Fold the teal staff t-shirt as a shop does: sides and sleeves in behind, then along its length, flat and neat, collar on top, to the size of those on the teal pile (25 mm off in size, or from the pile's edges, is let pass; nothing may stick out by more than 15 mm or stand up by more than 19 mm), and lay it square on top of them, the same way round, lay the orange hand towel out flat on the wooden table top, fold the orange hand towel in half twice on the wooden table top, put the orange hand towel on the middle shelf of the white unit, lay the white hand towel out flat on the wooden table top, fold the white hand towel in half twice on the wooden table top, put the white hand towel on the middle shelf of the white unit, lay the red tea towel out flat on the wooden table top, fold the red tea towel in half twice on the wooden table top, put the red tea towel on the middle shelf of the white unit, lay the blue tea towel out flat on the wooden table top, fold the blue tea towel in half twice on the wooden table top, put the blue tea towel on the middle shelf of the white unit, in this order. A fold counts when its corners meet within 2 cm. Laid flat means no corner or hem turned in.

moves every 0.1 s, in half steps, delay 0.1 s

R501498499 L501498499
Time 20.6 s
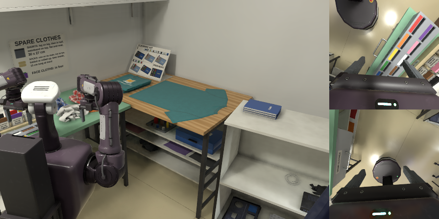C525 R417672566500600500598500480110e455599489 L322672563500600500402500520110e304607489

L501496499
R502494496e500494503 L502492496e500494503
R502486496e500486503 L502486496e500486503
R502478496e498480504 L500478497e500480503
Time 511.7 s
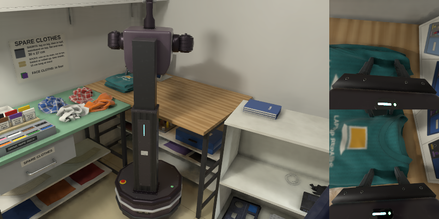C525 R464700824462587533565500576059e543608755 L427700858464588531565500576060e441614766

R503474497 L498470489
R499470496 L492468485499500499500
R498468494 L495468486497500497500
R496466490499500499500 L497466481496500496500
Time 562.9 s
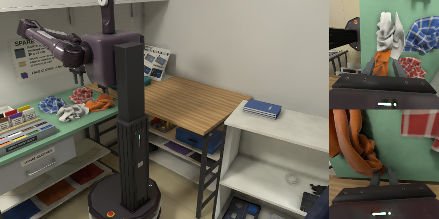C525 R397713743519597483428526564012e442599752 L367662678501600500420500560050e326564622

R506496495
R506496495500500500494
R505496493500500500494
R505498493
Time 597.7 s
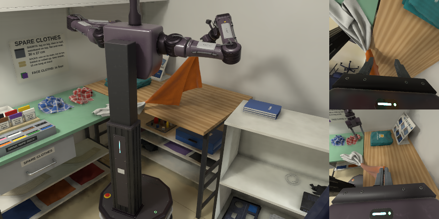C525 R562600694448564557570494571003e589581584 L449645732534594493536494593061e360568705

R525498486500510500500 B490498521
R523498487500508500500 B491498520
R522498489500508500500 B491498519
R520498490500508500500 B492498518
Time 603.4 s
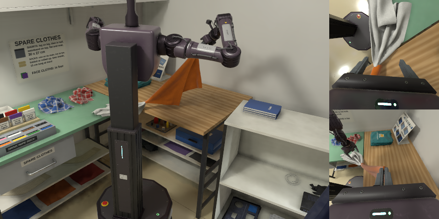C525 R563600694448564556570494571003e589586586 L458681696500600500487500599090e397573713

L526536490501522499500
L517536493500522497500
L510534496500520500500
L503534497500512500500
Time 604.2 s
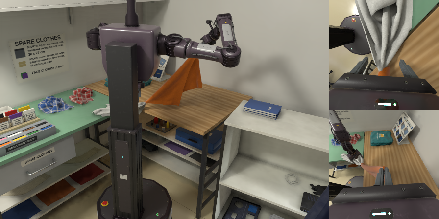C525 R563600694448564557570494571003e589585586 L463696695500600500505500600090e407583715

L499532499e513518499
L499532499e503532497
L499532499e493542495
L499532499e496536496
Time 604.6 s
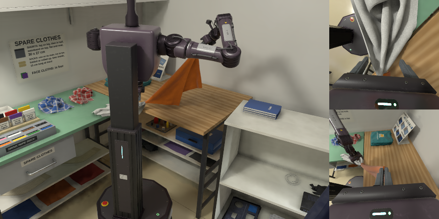C525 R563600694448564557570494571003e589586586 L463704695500600500505500600090e407589714

L499532499
L499524499
L499516499
hold
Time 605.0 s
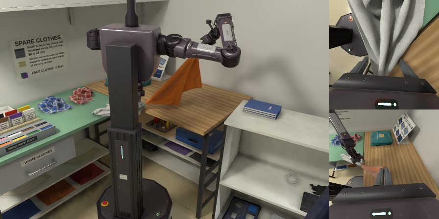C525 R563600694448564557570494571003e589586586 L463710695500600500505500600090e408594713

hold
L496500498500500500490
L496500498500500500490
L499500499500500500490
L499498499
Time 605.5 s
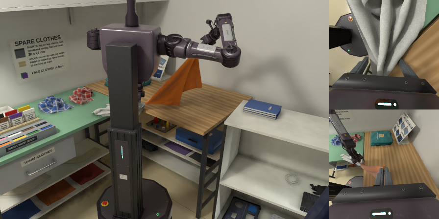C525 R563600694448564557570494571003e589586586 L463711695500600500505500600090e408594713

hold
L497498500501500499490
L497500500501500499490
L499500499500500500494
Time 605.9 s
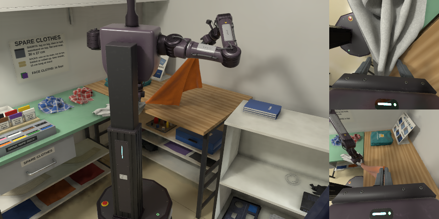C525 R563600694448564557570494571003e589586586 L463711695500600500505500600070e408594713

hold
L499498499
hold
hold
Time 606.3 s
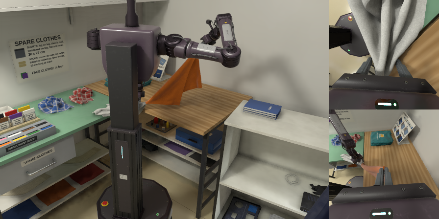C525 R563600694448564557570494571003e589586586 L463711695500600500505500600064e408594713

L499500499500500500490
L499500499500500500490
L499498499500500500490
L497498500501500499490
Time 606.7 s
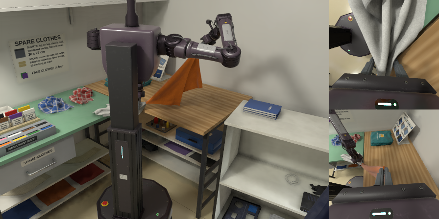C525 R563600694448564557570494571003e589586586 L463711695500600500505500600044e408594713

L497498500501500499495
L496500498
hold
hold
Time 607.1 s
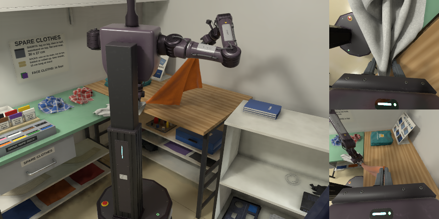C525 R563600694448564557570494571003e589586586 L463711695500600501505499600044e408594713

hold
hold
L499498499500500500490
L499498499500500500490
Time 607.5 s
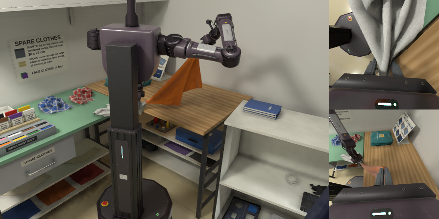C525 R563600694448564557570494571003e589586586 L463711695500600501505499600032e408594713

L499498499500500500490
hold
hold
hold
hold
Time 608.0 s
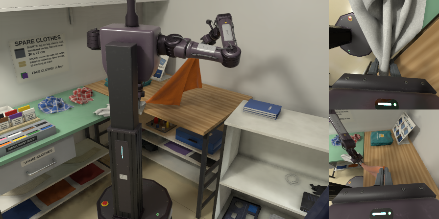C525 R563600694448564557570494571003e589586586 L463711695500600500505500600019e408594713

hold
L499500499500500500490
L499500499500500500490
L499500499500500500494
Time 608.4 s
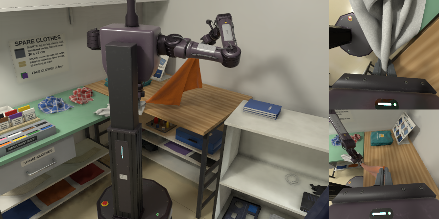C525 R563600694448564557570494571003e589586586 L463711695500600500505500600012e408594713

L497498500500500500494
L497498500500500500494
hold
L497500497499500499495
L497500497499500499495
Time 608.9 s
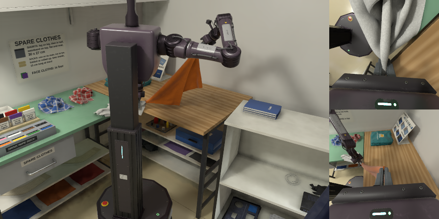C525 R563600694448564557570494571003e589586586 L463711695500600500505500600010e408594713

L499500499500500500495
L499498499
hold
hold
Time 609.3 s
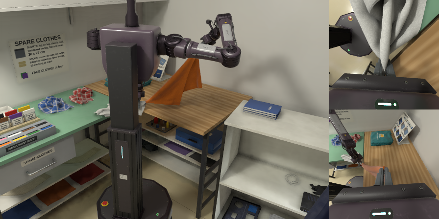C525 R563600694448564557570494571003e589586586 L463711695500600500505500600009e408594713

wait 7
R501502499
R508508501
R514514501
R520516501
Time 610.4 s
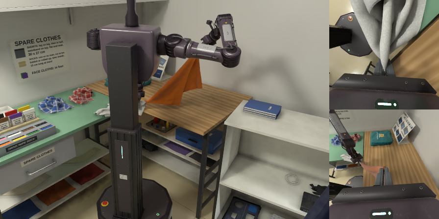C525 R564601694448564557570494571003e589586586 L463711695500600500505500600009e408594713

R520518501
R520516501
R518516500
R517516501
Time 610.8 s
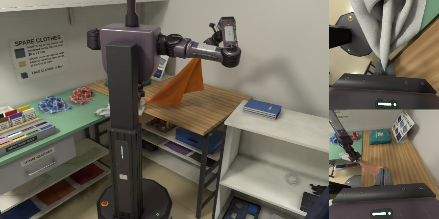C525 R570606695448564556570494571003e589585586 L463711695500600500505500600009e408594713

R517514501
R517512501
R515512502
R514510501
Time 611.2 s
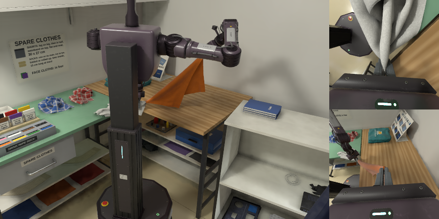C525 R574609695448564556570494571003e589585586 L463711695500600500505500600009e408594713

R513510499
R513508499
R511508501
R511508501
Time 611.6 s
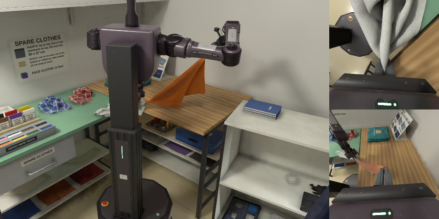C525 R577611696448564557570494571003e589584587 L463711695500600500505500600009e408594713

R511506501
R511506501
R510506499
R510506499
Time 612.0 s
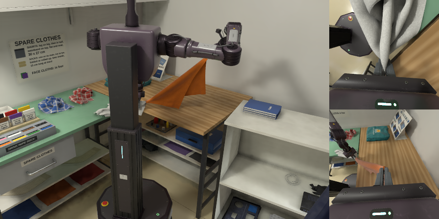C525 R580614696448564557570494571003e590584587 L463711695500600500505500600009e408594713

R508506501
R508504501
R508504501
R507504499
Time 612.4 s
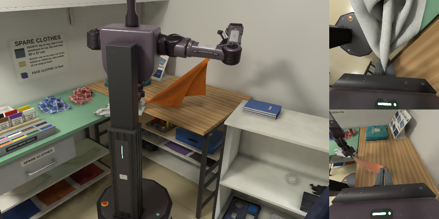C525 R583615697448564556570494571003e590583588 L463711695500600500505500600009e408594713

R507504499
R507502499
R507502499
R506500498
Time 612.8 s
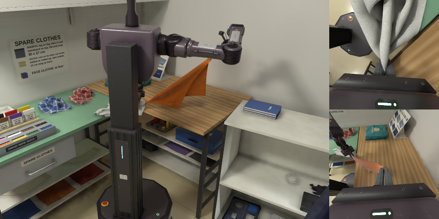C525 R585617697448564557570494571003e590583589 L463711695500600500505500600009e408594713

R503500497
R501498499
hold
hold
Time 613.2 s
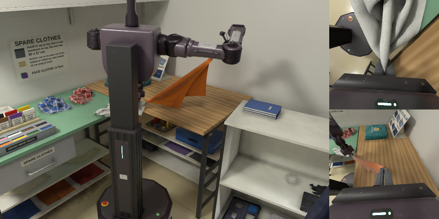C525 R586617697448564557570494571003e590583589 L463711695500600500505500600009e408594713

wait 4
R496496498
hold
hold
hold
